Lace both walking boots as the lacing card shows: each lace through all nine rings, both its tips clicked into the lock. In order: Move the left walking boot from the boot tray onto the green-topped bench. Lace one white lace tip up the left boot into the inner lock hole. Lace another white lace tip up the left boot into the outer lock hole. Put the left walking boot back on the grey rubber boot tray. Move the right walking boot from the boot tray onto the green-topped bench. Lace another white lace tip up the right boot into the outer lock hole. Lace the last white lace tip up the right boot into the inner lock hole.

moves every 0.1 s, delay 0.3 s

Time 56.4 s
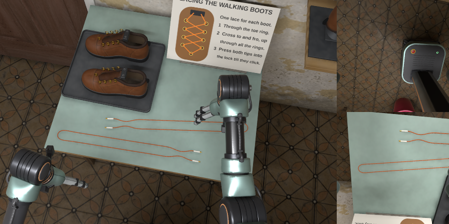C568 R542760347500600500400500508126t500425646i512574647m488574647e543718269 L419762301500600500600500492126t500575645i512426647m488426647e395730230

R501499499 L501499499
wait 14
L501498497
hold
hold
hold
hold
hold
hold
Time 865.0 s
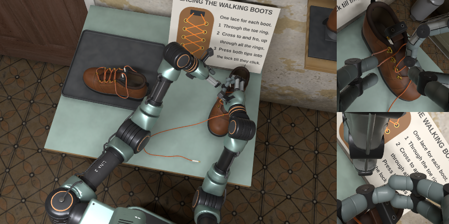C568 R560794398496533594560425529000t500493629i512504630m488505630e536828291 L545790398561579503544469416036t500527645i512474647m488474647e471790344

R515501493481503521500m500501500
R515501494478503523500i500501500
R515502494477503524500
R515502494477503524500
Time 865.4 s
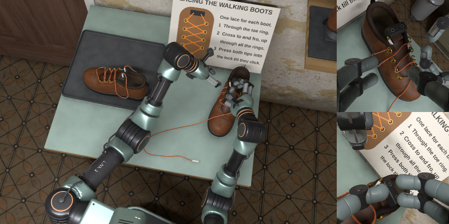C568 R566795392491547588573443537008t500487630i512512631m488512631e548823291 L546790398561579503544469416036t500527645i512474647m488474647e471790344

R513502495480502521500
R510501496484502517500
R506500497490501511500
R502499498495501506500
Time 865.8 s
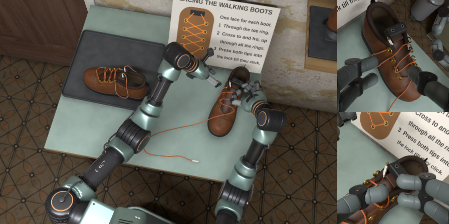C568 R572796389474565571588486545009t500487629i512512631m488512631e561809295 L546790398561579503544469416036t500527645i512474647m488474647e471790344

R500499499
hold
hold
L499504502t500492500i500509500m500508500
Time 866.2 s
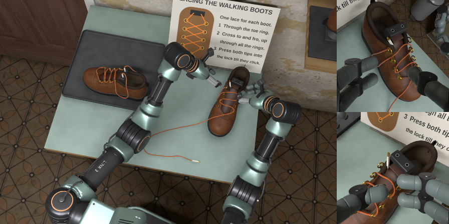C568 R574797388465569563590505544009t500487629i512512631m488512631e564804295 L546790398561579503544469416036t500527645i512474647m488474647e471790344

L499510507t500498500i500502500m500501500
L500520513t500495499i500504499m500504499
L501526516502502500500t500495500i500506500m500505500
L501531514506507501500t500496500i500505500m500505500
L501532509510511502500t500496500i500505500
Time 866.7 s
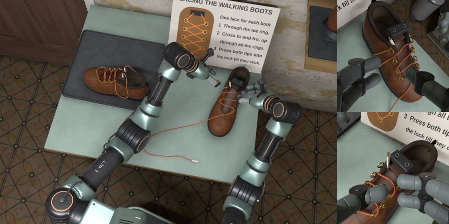C568 R574797388465569564590505544009t500487629i512512631m488512631e564804295 L546793400561579503544469416028t500523645i512478647m488478647e470790345

L501532503513515503500t500496500i500504500m500505500
L502532499516519503500t500497499i500503499m500502499
L502531498517521504500t500498500i500502500m500503500
L502533497517521504500t500498500i500502500m500501500
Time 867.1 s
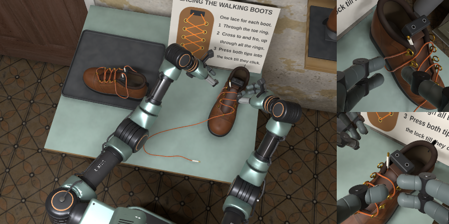C568 R574797388466569564590504544009t500487629i512512631m488512631e564804295 L547807406560580504535478409018t500518645i512484647m488482646e469794345

L503530498515518503500t500496499i500504499m500503499
L505529498513515503500t500499500i500501500m500501500
L508524500508510502500t500501501i500499501
L511522500504505501500i500498501
